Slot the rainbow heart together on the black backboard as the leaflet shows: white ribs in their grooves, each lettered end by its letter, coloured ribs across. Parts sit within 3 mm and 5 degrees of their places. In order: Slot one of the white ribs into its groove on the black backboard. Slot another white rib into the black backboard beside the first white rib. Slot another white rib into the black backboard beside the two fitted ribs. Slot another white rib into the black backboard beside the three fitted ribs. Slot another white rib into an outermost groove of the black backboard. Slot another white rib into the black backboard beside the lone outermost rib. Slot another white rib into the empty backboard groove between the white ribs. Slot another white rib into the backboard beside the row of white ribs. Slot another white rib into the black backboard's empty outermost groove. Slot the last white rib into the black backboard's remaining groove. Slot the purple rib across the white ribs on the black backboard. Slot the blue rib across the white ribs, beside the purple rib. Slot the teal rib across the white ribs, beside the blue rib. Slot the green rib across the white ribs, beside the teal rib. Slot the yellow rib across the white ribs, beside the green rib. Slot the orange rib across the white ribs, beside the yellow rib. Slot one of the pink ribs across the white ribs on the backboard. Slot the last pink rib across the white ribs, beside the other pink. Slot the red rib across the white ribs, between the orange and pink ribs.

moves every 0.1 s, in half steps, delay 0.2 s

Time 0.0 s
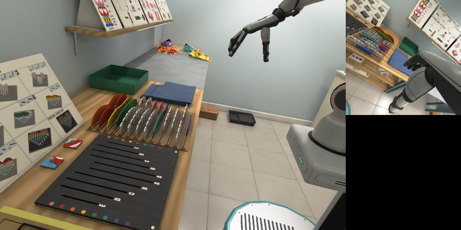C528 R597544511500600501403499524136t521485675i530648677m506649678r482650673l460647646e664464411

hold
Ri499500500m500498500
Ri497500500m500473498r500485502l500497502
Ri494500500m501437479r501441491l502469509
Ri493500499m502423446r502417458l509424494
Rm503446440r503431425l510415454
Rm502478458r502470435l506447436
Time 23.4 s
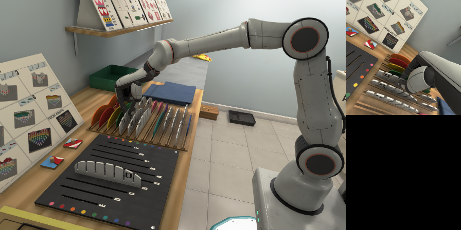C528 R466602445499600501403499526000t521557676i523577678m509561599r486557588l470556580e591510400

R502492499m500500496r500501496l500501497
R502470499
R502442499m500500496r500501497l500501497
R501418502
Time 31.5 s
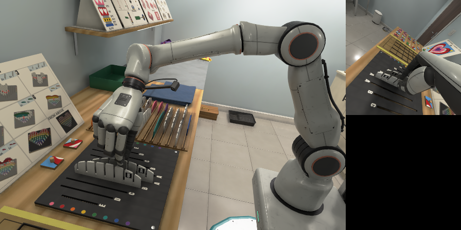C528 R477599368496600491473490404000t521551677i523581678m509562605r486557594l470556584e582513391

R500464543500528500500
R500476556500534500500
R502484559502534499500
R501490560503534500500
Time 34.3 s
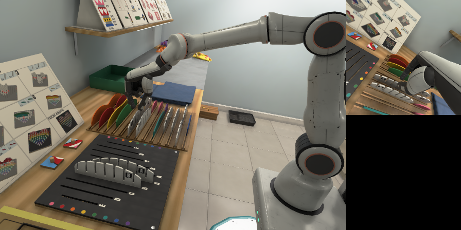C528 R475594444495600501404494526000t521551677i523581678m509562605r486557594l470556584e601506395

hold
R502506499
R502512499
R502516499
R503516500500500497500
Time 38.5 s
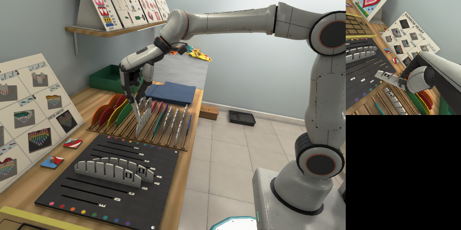C528 R476577422496600501404496474000t521557676i524577678m509564590r486560580l469560572e603505393

R505500441497464500500t502513496m500500499r499501499
R505500441497464500500
R506500442496464501500
R508500441496464501500
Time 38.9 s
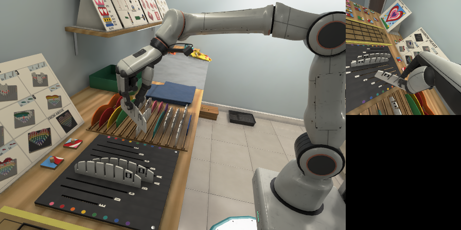C528 R477577409495600499414495449000t522557676i524577678m509564590r486560579l469560572e601506393

R506502442496464501500
R505502441496464501500
R506504442496464501500
R506506442496464501500
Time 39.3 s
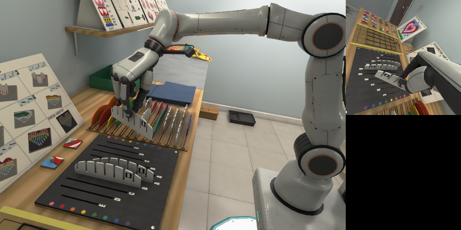C528 R478577396495600496431494427000t522557676i524577678m509564589r485561579l469560572e597507393

R505508444497464500500
R505514444497464500500
R505522448496464498500
R505540464496472498500
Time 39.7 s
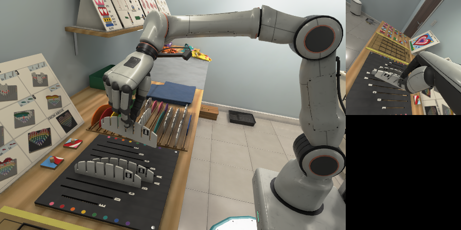C528 R478578383495600494454492412000t522557676i524577678m509564589r485561579l469560572e592509392

R504556482497482500500
R502556493497492500500
R502546499
R503526500
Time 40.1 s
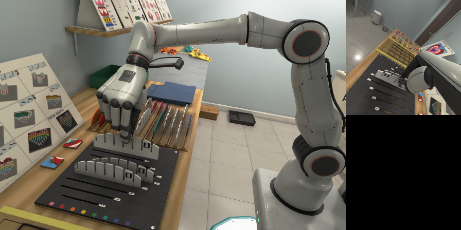C528 R479585375497600492472492404000t522557676i524577678m509564589r485561579l469560572e585512392

R504508502
hold
hold
R501506502497500500500
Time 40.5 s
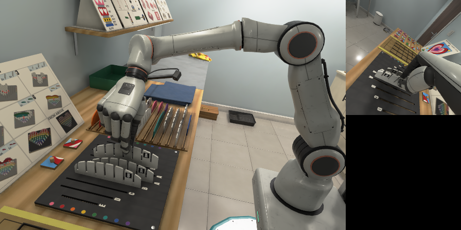C528 R479594374497600491474491404000t522557676i524577678m509564589r485561579l469560572e583513393

R500518503497502500500
R499524506497504500500
R501520504496502501500
R502518503
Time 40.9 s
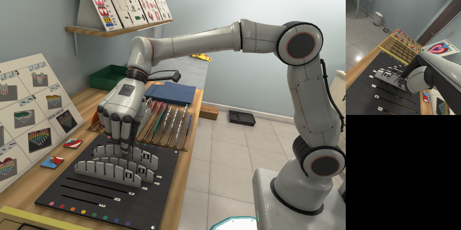C528 R479595375497599490474490404000t522557676i524577678m509564589r485561579l469560572e582513393

R501516502
R498508501500502500500
R496502501
R498500501
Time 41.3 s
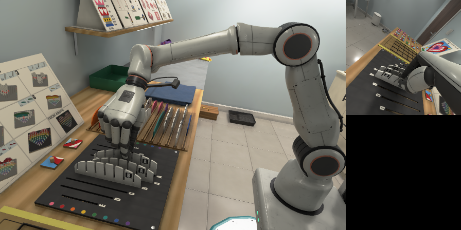C528 R478600375497599488473488405000t522557676i524577678m509564589r485561579l469560572e581514394

R503502500500500503500
R507504500501500504500
R507504500501500504500
hold
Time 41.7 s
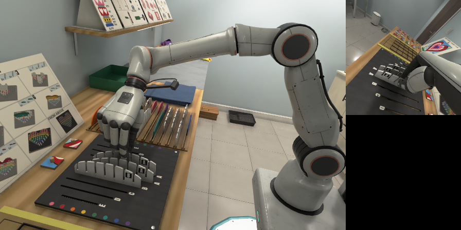C528 R478601375497599488472488405000t522557676i524577678m509564589r485561579l469560572e581514394

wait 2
Rt502507498i501493498
Rt501500500i500499500
Rt500499500i500501500
Rt500498500i500501500
Rt500498500i500502500
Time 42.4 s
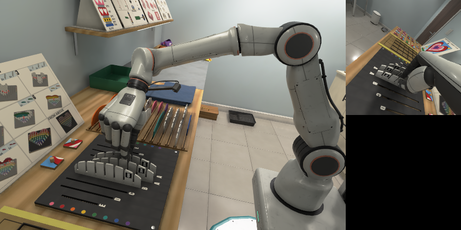C528 R478602375495599488472487405000t522557676i524577678m509564589r485561579l469560572e582514394

Rt500498500i500503500
hold
Rt500498500i499502500m500500503r500499502l500499502
Rm500498510r500497509l501497508
Rm500499507r500499507l501498505
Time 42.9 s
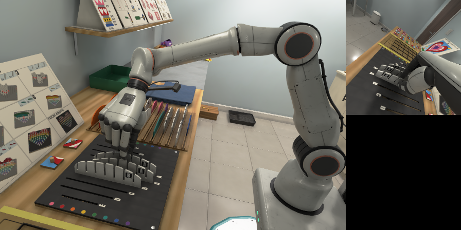C528 R478602375495599488472487405000t522553677i524581678m509564589r485561579l469560572e582514394

Rm500497507r500499504l501498508
R503496500m500498506r500500503l501499506
R503494500
R501492502r500500503
